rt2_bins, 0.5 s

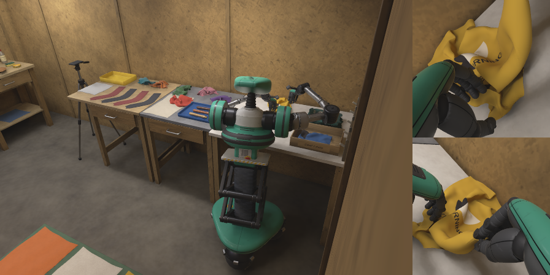R 614 -212 133, 8 22 -97, 94 31 14, 0, tips 12 46 124, 22 49 125, 2 47 125, -13 47 122, -27 49 110. L 622 -85 40, 1 -6 -100, -93 38 -3, 39, tips 15 -20 124, 21 -74 125, 4 -74 125, -13 -74 121, -28 -76 109. Base. Camera -1577 -287 1164, 80 28 -53, 30 -95 -5

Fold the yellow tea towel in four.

0 128 128 128 128 128 128 255 128 128 128 128 128 128 128 128 128 128 128 128 128 128 128 127 127 112 125 118 133 146 128 128 128 128 128 128 128 128 128 128 128 128 128 128 128 128 128 128
